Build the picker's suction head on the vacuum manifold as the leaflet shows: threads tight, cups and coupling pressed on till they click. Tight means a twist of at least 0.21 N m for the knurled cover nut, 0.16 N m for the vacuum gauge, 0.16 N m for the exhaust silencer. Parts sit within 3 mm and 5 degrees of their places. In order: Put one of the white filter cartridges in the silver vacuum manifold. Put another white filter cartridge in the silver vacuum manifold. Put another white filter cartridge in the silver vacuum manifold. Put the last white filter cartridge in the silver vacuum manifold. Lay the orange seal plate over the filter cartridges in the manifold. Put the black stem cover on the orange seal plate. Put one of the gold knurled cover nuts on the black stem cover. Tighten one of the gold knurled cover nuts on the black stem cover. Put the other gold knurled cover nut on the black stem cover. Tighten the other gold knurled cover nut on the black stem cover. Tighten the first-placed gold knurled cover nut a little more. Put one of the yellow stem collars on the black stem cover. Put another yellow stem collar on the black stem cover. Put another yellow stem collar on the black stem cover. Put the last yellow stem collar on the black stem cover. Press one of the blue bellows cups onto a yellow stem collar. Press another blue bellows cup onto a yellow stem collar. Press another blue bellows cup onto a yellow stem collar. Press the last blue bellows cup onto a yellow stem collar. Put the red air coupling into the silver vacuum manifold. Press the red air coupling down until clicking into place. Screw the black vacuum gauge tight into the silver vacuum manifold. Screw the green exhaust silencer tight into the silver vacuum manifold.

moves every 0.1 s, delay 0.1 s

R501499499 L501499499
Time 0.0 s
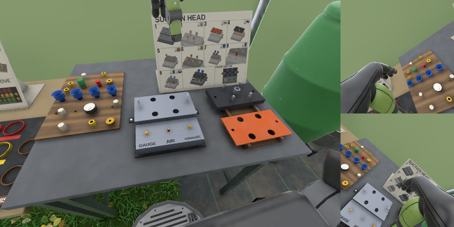C549 R499518316500600499476501597096t515488623i521606624m504606625r487607622l472604602e578493295 L409516324501600500525500403096t515512623i521394624m504394625r487393622l472396602e382513247 E485549

R501497499 L501496499
R501491499e500492500 L501490499e500491500
R501483499e500483500 L501482499e500483500
R501476499e500478500 L501476499e500478500
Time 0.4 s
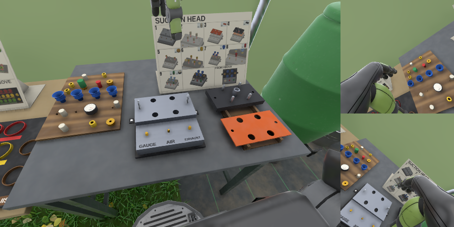C549 R499517316501600499476501597096t515488623i521606624m504606625r487607622l472604602e578494295 L409516324501600500525500403096t515512623i521394624m504394625r487393622l472396602e382514247 E485549

R501473500e499478499 L501473499e502477501
R501476500e499479499 L502476500e502478501
R501479499e500480500 L502479500e500480501
R501480499e501480501 L501480499e499481500
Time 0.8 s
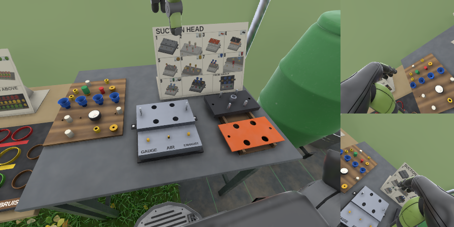C549 R499516316501600499476501597096t515488623i521606624m504606625r487607622l472604602e577493294 L409515324501600500525500403096t515512623i521394624m504394625r487393622l472396602e383513248 E485549

R501479499e500479500 L501478499e500479500
R501480499e501480500 L501479499e499480499
R502486498e502482501 L501485499e497483498
R502494499
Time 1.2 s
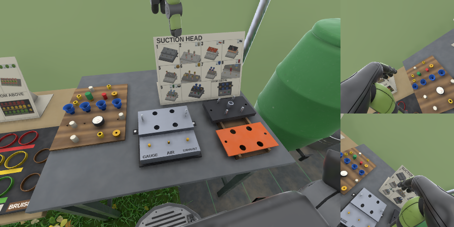C549 R499516316501600499476501597096t515488623i521606624m504606625r487607622l472604602e577493294 L409515324501600500525500403096t515512623i521394624m504394625r487393622l472396602e383513248 E485549

hold
hold
R501498498
hold
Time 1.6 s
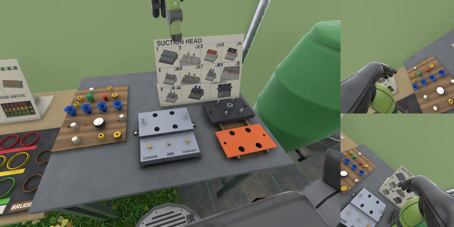C549 R499518316501600499476501597096t515488623i521606624m504606625r487607622l472604602e578493295 L409516324501600500525500403096t515512623i521394624m504394625r487393622l472396602e382513247 E485549

B500501499
B497505490
B493512476
B490520460
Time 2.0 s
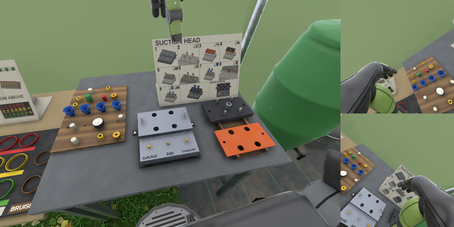C549 R499518316500600499476501597096t515488623i521606624m504606625r487607622l472604602e577493295 L409516324501600500525500403096t515512623i521394624m504394625r487393622l472396602e382513246 E485549

B487527447
B484532438
B483534433
B483535431
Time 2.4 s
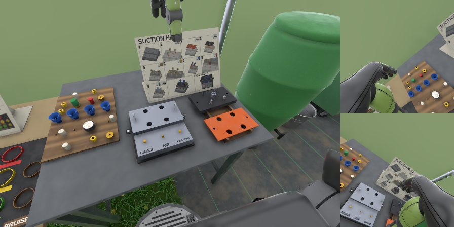C549 R499517315500600499476501597096t515488623i521606624m504606625r487607622l472604602e577493298 L409516324501600500525500403096t515512623i521394624m504394625r487393622l472396602e383513245 E485549

B484533434
B486529441
B488524452
B491517466
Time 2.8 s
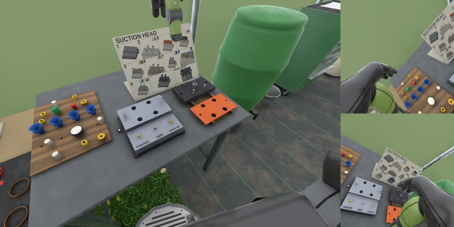C549 R499517316501600499476501597096t515488623i521606624m504606625r487607622l472604602e578493298 L409516324501600500525500403096t515512623i521394624m504394625r487393622l472396602e383513247 E485549

B495509481
hold
hold
hold
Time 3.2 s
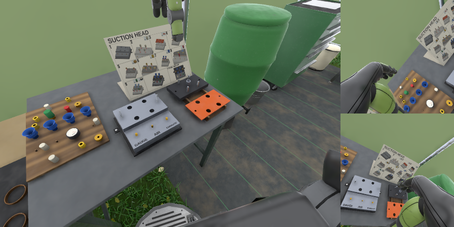C549 R500517316500600499476501597096t515488623i521606624m504606625r487607622l472604602e579493295 L410516324501600500525500403096t515512623i521394624m504394625r487393622l472396602e383512248 E485549

hold
L499499497
hold
hold
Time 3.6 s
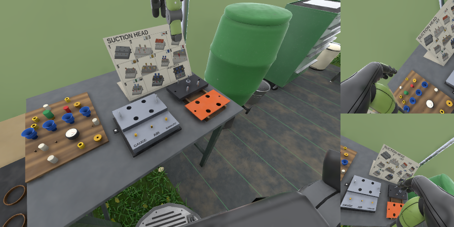C549 R499518316501600499476501597096t515488623i521606624m504606625r487607622l472604602e578493295 L409516324501600500525500403096t515512623i521394624m504394625r487393622l472396602e382513247 E485549

hold
hold
E509500
E532500
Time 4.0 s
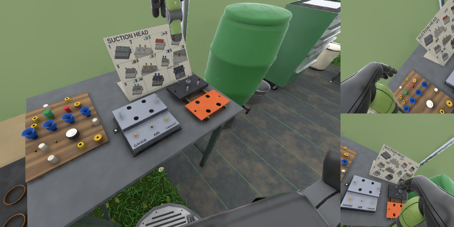C549 R499518316501600499476501597096t515488623i521606624m504606625r487607622l472604602e578493295 L410516324501600500525500403096t515512623i521394624m504394625r487393622l472396602e382513247 E485549

E562500
E584500
E585500
E564500
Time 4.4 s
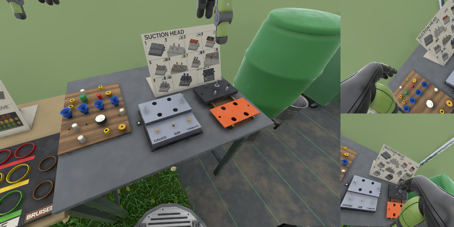C549 R521518313500600499502501600096t515488623i521606624m504606625r487607622l472604602e592493272 L437516344501600500499500400096t515512623i521394624m504394625r487393622l472396602e391513277 E500549

hold
hold
hold
hold
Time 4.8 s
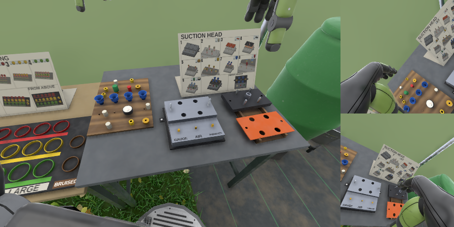C549 R535518308500600499519501598096t515488623i521606624m504606625r487607622l472604602e598493256 L457516353501600500483500402096t515512623i521394624m504394625r487393622l472396602e400513295 E510549

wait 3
Lm500502500
Li498500500m500519499r500511501l500502501
Li496500500m500544485r500542494l502524507
Li495500500m501554462r502563467l506554496
Lm502540457r503550448l507560468
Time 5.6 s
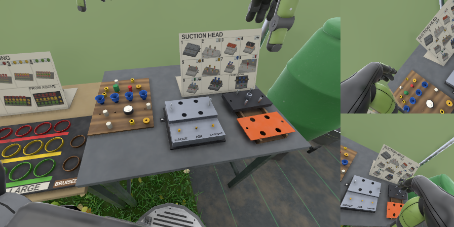C549 R535517308500600499519501598096t515488623i521606624m504606625r487607622l472604602e598493256 L458516353501600500482500402091t515512623i519394624m504417622r487411622l472403606e401513295 E510549

Li498500500m502517470l505537455
Lm501504488l501510466
Lm500501494l500500486
Lm500500495r500499495l500499494
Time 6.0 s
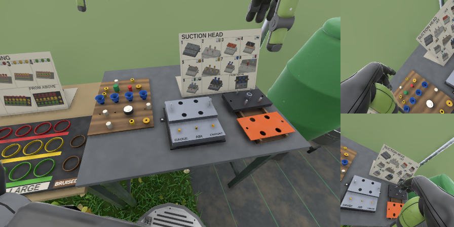C549 R535517308500600499519501598096t515488623i521606624m504606625r487607622l472604602e598493256 L458516353501600500482500402071t515512623i515395624m506457579r490461571l479462566e401513295 E510549

Rm500498500
Ri498500500m500481499r500489501l500498501 Lr500500498
Ri496500500m500456485r500458494l502476507 Lr500500499
Ri495500500m502445462r502437467l506446496
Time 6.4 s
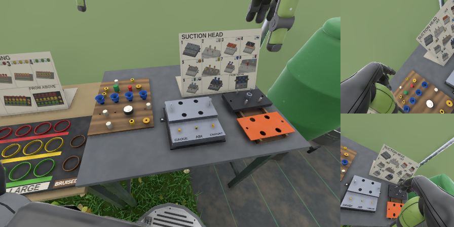C549 R535518308500600499519501598096t515488623i521606624m504600625r487604622l472604603e598493256 L458516353501600500482500402072t515512623i515394624m506457574r490460567l479461560e401513295 E510549

Rm502460457r503451448l507440468
Ri498500500m502484470l505463455
Rm501496488l501490466
Rm500499494l500500486
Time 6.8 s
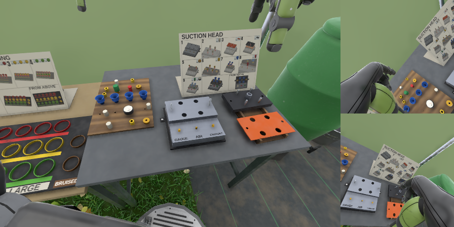C549 R535517308500600499519501598071t515488623i516604624m506544581r490540574l479538576e598493256 L458516353501600500482500402072t515512623i515394624m506457574r490460566l479461560e401513295 E510549

Rt500501500i500499500m500500495r500500495l500501494 Lt500499500i500501500
R504505500t500505501i500496501 L502506499t500488501i500511501
R511513503t500508501i500494501 L503517500t500488501i500513501
R519523507500501500500t500508502i500492502 L505529503t500486501i500515501
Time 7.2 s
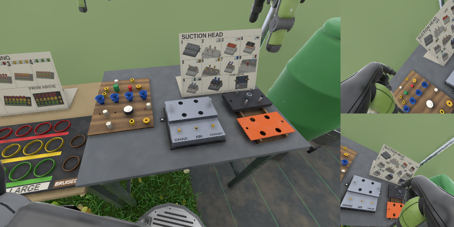C549 R536518308500600499519501598069t515490623i515603624m506544574r490540567l479539560e599493256 L458517354501600500482500402066t515508624i515399625m506457574r490460566l479461560e400513295 E510549

R525532511500503500500t500516503i500483503m500500498r500500498l500500498 L508540505t500487500i500514500
R529538513500504500500t500501500i500499500m500500501r500501500l501500500 L509548505500501500500t500487500i500513500
R530540513501504500500m500500501e523522497 L509551506t500487500i500512500e491519502
R530540513501505500500r500500501l500500501 L509551506t500488500i500512500
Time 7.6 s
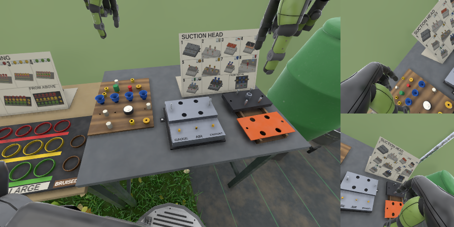C549 R546532313500600499522501597049t515503626i515590627m506544573r490540565l479539559e608501257 L460534356501600500482500402038t515491624i515418625m506457574r490460566l479461560e396521297 E510549

R530540512500506500500 L508550504500501500500t500490500i500510500
R530541513500507500500 L508551505t500492500i500505500
R530541514501507500500 L509552506500501500500t500498500i500503500
R531541514501506500500 L509552506t500497500e499516505
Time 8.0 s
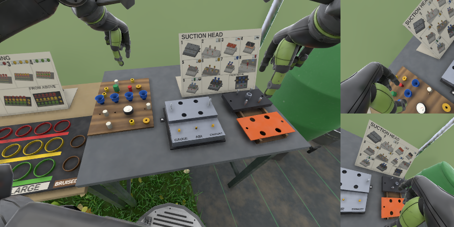C549 R559550319500600499531501595059t515496624i515597625m506544574r490540566l479539560e616512256 L464557359500600500481500402019t515478624i516430625m506457574r490460566l479461560e394530299 E510549

R530540514500506500500 L508551506t501493498i501509498m500500499r500500499l500500499
R530540513500507500500e511519496 L508550505501501500500t500499500i499500500m500500501r500499500
R530540513501507500500 L508551505t500492498i500508498m500500499r500499499
R530540514501507500500 L508550505500501500500t499502501i499496501m500500501r500500501
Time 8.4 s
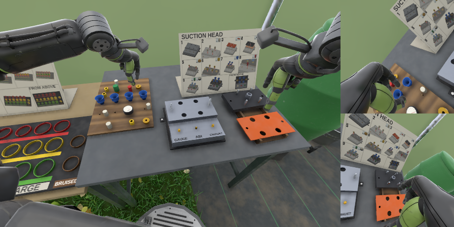C549 R572569325500600499540501592059t515496624i515598625m506544574r490540566l479539560e622522254 L468581362500600500480500402012t516473624i516435624m506457573r490460566l478461559e394537301 E510549

R529540514501506500500 L508545506l500500501
R529541514501505500500 L506538505e506512507
R530541513501505500500 L504529503
R529538512501505500500 L502516501
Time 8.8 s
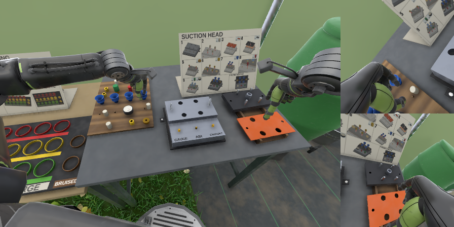C549 R585588332500600499548501588059t515496624i515598625m506544574r490540566l479539560e626532253 L471601365500600500479500402015t515474624i515432625m506457574r490460566l478461560e397545305 E510549

R527536512501504500500
R522529510501503500500e500509504
R516522508
R509512505
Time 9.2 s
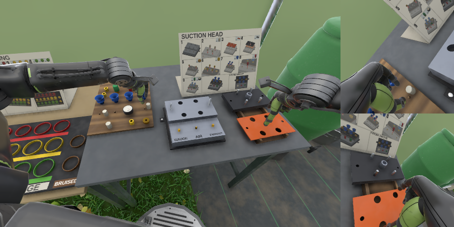C549 R597604337499600500553501585059t515496624i515598625m506544574r490540566l479539560e627538254 L472606365500600500479500402015t515474625i515432625m506457574r490460567l478461560e398546306 E510549

hold
R500499499
hold
hold
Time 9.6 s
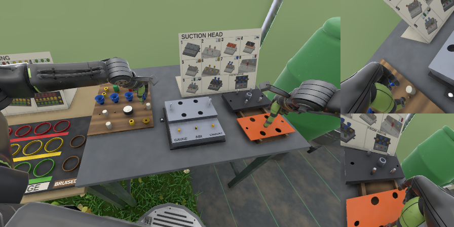C549 R600608338500600500553500585059t515496624i515598625m506544574r490540566l479539560e627540254 L472606365500600500479500402015t515474625i515432625m506457574r490460567l478461560e398546306 E510549

hold
R499498499
R499497499 L499498499
hold
R499498499
hold
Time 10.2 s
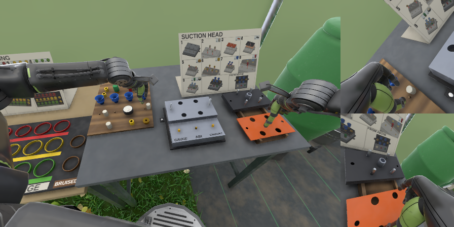C549 R599607338500600500553500585059t515496624i515598625m506544574r490540566l479539560e627540254 L471605365500600500479500402015t515474625i515432625m506457574r490460567l478461560e398546306 E510549

hold
L507499502
L512499504
L509499503
hold
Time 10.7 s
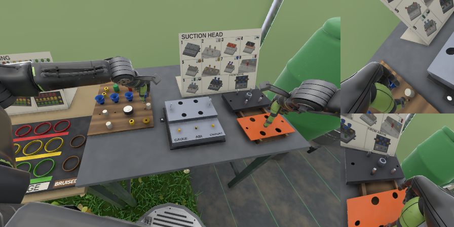C549 R599607338500600500553500585059t515496624i515598625m506544574r490540566l479539560e628539254 L474605367500600500479500402015t515474625i515432625m506457574r490460567l478461560e400546308 E510549

hold
hold
hold
L494499497
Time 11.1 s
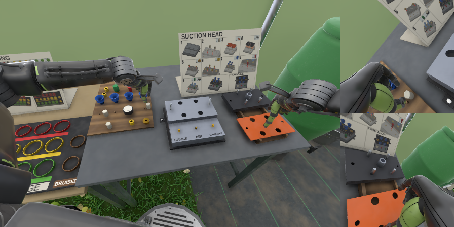C549 R599607338500600500553500585059t515496624i515598625m506544574r490540566l479539560e627539254 L475605367500600500479500402015t515474625i515432625m506457574r490460567l478461560e401546308 E510549

L489499494
L491499495
hold
hold
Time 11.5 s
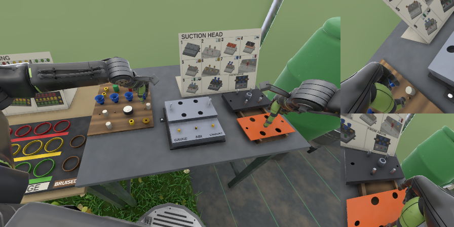C549 R599607338500600500553500585059t515496624i515598625m506544574r490540566l479539560e627539254 L472605366500600500479500402015t515474625i515432625m506457574r490460567l478461560e398546306 E510549

hold
hold
L505508502
L510517504500501500500
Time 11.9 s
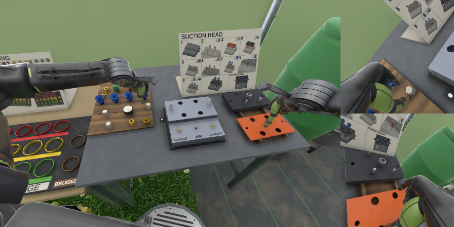C549 R599607338500600500553500585059t515496624i515598625m506544574r490540566l479539560e627539254 L472605366500600500479500402015t515474625i515432625m506457574r490460567l478461560e398546306 E510549

L508520503
L503517501
L499514499
L499510498501501500500
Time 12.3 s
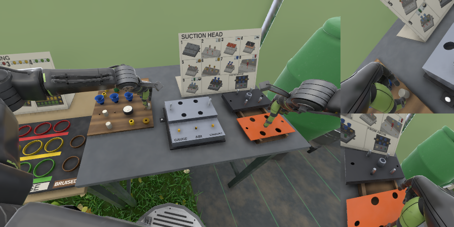C549 R599607338500600500553500585059t515496624i515598625m506544574r490540566l479539560e627539254 L475613367500600500478500402015t515474625i515432625m506457574r490460567l478461560e401550309 E510549

hold
hold
hold
Lt500494500i500505500
hold
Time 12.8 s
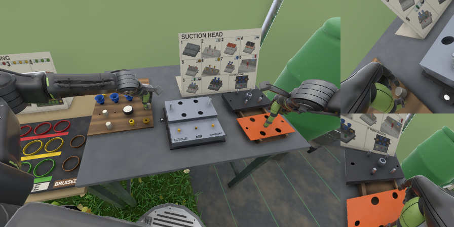C549 R599607338500600500553500585059t515496624i515598625m506544574r490540566l479539560e627539254 L475616367500600500477500403015t515474625i515432625m506457574r490460567l478461560e401552309 E510549

Lt500494500i500505500
Lt500495500i500505500
Lt500499500i500502500
Lt501494498i501507498m500500499r500500499l501500499
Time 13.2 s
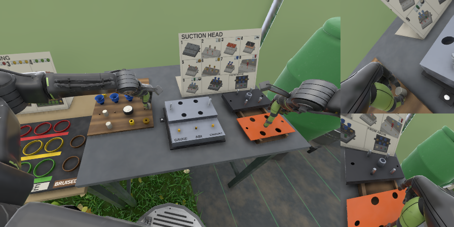C549 R599607338500600500553500585059t515496624i515598625m506544574r490540566l479539560e627539254 L475616367500600500477500403007t515469625i515436626m506457574r490460567l478461560e401552309 E510549

Lt501488496i502512496m500500497r500500497l501500497
Lt502484494i503515494
L500495499i502514495m500500497r500500497l501500497
L501487499t501483495i502515495m500500497r500500497l501500497e502492501
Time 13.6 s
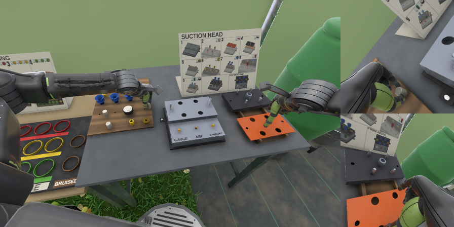C549 R599607338500600500553500585059t515496624i515598625m506544574r490540566l479539560e627539254 L475616367500600500477500403005t515468624i516438625m506457572r490460564l479461558e401552309 E510549

L507479499m500500497r500500497e505487503
L515474498t502484495m500500497r500500497l500500498
L524472496m500500497r500500497l500500498
L533470496
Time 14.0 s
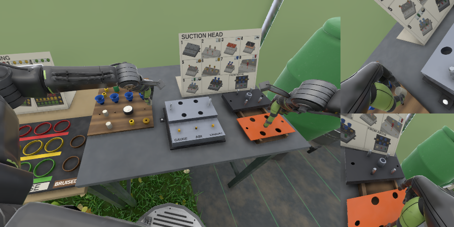C549 R599607338500600500553500585059t515496624i515598625m506544574r490540566l479539560e627539254 L478609367500600500477500403005t515467624i515438625m506456569r491460561l479461554e403547310 E510549

L539474495m500500497r500499498l500499498
L542478495
L543484494e538490515
L543489494m500499498r499499499l500499499e539491513
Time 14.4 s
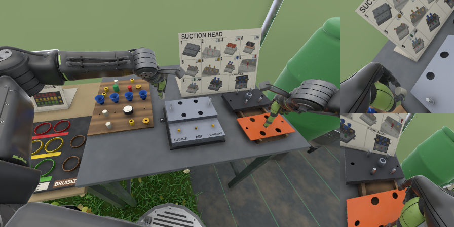C549 R599607338500600500553500585059t515496624i515598625m506544574r490540566l479539560e627539254 L495598365500600500477500403005t515467624i515438625m507456565r491460558l479460552e415543316 E510549

L537498494e533497510
L527507496e525502507
L515513497i503516495r500499499l500499499
L506514498
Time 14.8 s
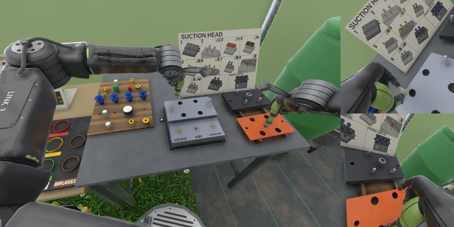C549 R599607338500600500553500585059t515496624i515598625m506544574r490540566l479539560e627539254 L511597363499600500477500403005t515467624i515438625m507455563r490459557l478459551e429541321 E510549

L500509499
L498504499
hold
L499499499
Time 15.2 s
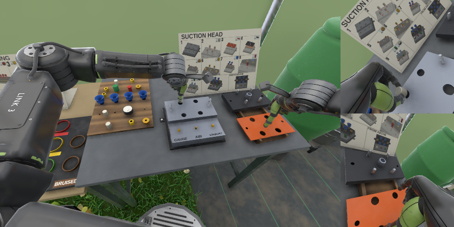C549 R599607338500600500553500585059t515496624i515598625m506544574r490540566l479539560e627539254 L513601362500600500477500403005t515467624i516438625m507455563r490458556l478458551e431543321 E510549

hold
L499499499
L499501499
L499503498
L499504498
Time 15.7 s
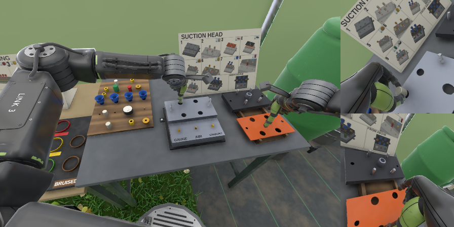C549 R599607338500600500553500585059t515496624i515598625m506544574r490540566l479539560e627539254 L512602362500600500477500403005t515467624i516438625m507455563r490458556l478458551e431543321 E510549

L499503499
L499503499
L499504499
L499504499
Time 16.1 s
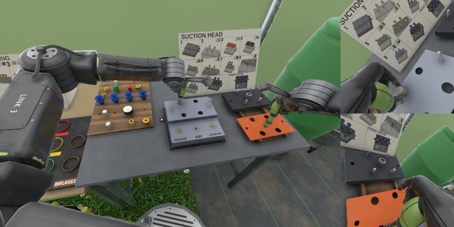C549 R599607338500600500553500585059t515496624i515598625m506544574r490540566l479539560e627539254 L513604362500600500477500403005t515467624i516438625m507455563r490458556l478458551e431544321 E510549

L499505499
L499504499
L499504500
L499503500
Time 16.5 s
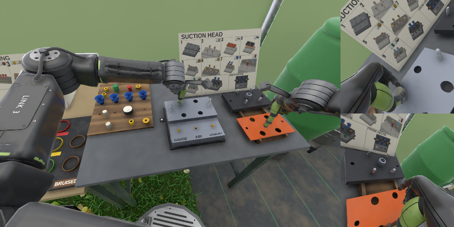C549 R599607338500600500553500585059t515496624i515598625m506544574r490540566l479539560e627539254 L513606362500600500477500403005t515467624i516438625m507455563r490458556l478458551e431546322 E510549

L499502499
hold
hold
L499499499
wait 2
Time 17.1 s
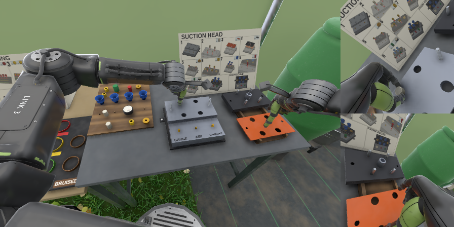C549 R599607338500600500553500585059t515496624i515598625m506544574r490540566l479539560e627540254 L513607362500600501477500403005t515467624i516438625m507455563r490458556l478458551e432546322 E510549

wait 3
Lt502492498i501508498
Lt500499500i500501500
Lt500502500i500498500
Lt500504500i500496500
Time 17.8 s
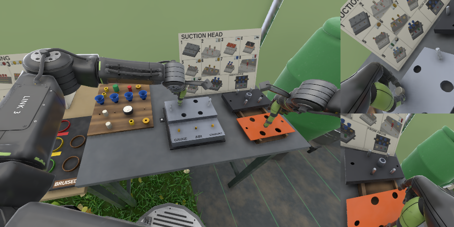C549 R599607338500600500553500585059t515496624i515598625m506544574r490540566l479539560e627540254 L513607362500600500477500403007t515469625i516437626m507455563r490458556l478458551e431546322 E510549

Lt500504500i500496500
hold
Li500497500
Li500497500
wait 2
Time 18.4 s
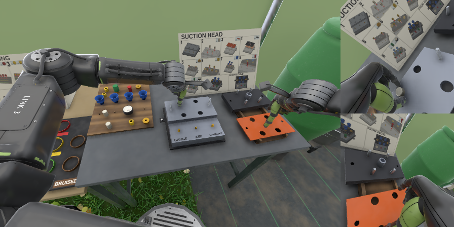C549 R599607338500600500553500585059t515496624i515598625m506544574r490540566l479539560e627539254 L513607362500600500477500403014t515473625i516432625m507455563r490458556l478458551e431546322 E510549

L498493499
L498482499
L491471497t500502500i499500500m500501505r500501504l500502504
L479466493500501500500m500500506l500501503
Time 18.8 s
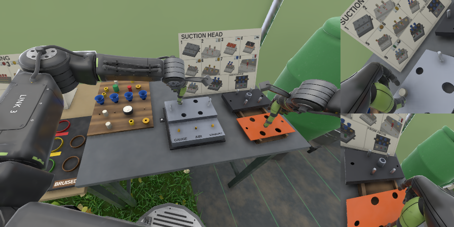C549 R599607338500600500553500585059t515496624i515598625m506544574r490540566l479539560e627539254 L512602362500600500477500403014t515473625i516431626m507455563r490458556l478458551e431545321 E510549

L466470489m500500506r500501507l501502505
L455481485499502500500m500500506l500501503e456490483
L450492484499503500500m500501504r500500504e450495478
L448499483500503500500m500501503l500500502
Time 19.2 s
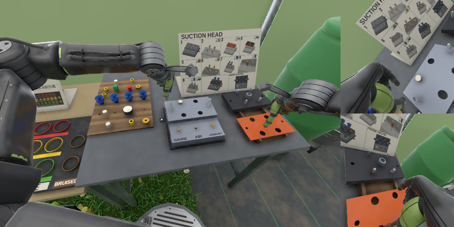C549 R599607338499600500553500585059t515496624i515598625m506544574r490540566l479539560e627539254 L496591357500600500475500403016t515475625i515431626m507456572r490460564l478461556e417539316 E510549

L448504483500503500500m499500502r500500502
L449507483499503500500l501500502
L449509483499503500500
L450510483500503500500l500500502
